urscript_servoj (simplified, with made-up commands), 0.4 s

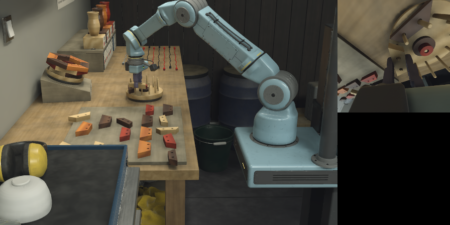R joints 27 48 -17 75 -5 70 -42, 559 -363 76, -1 0 -100, -39 -92 0, 23. Torso joints 498. Camera 429 1436 603, 0 -94 -34, -100 0 0
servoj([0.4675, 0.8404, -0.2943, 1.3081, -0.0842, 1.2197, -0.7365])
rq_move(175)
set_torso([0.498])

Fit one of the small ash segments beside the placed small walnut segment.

servoj([0.4685, 0.8520, -0.2906, 1.3180, -0.0727, 1.1931, -0.7293])
rq_move(255)
